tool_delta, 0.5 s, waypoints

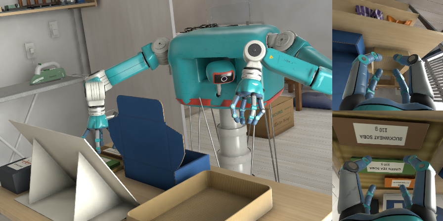R -312 519 1530, -6 100 -8, 6 -8 -100, 91, tips 0 -52 123, 52 0 123, 0 52 123, -52 0 123. L 201 397 1268, -25 90 -35, 94 31 13, 38, tips 0 25 123, 26 0 123, 0 -26 123, -26 0 123. Base. Camera 584, -3 26 97, 99 12 0

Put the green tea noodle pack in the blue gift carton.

R494498540510508500501t500500500i500500500m500500500r500500500 L500500500500500500501t500500500i500500500m500500500r500500500 B500500500
